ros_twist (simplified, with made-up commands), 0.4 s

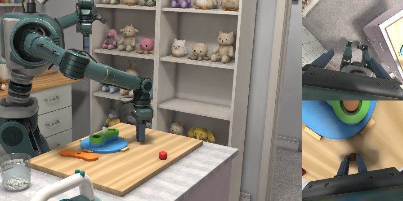R 447 -366 38, 0 0 -100, -17 99 0, 22. L 263 118 316, 0 0 -100, 0 -100 0, 110. Base. Camera 166 -1948 585, 19 95 -24, 98 -19 3

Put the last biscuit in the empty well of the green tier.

right_twist: {linear: {x: -0.064, y: -0.024, z: 0.132}, angular: {x: 0.00, y: 0.02, z: -0.29}}
right_gripper: {position: 0.020}
left_twist: {linear: {x: 0.000, y: 0.000, z: 0.000}, angular: {x: 0.00, y: 0.00, z: 0.00}}
left_gripper: {position: 0.110}
cmd_vel: {linear: {x: 0.000, y: 0.000}, angular: {z: 0.000}}
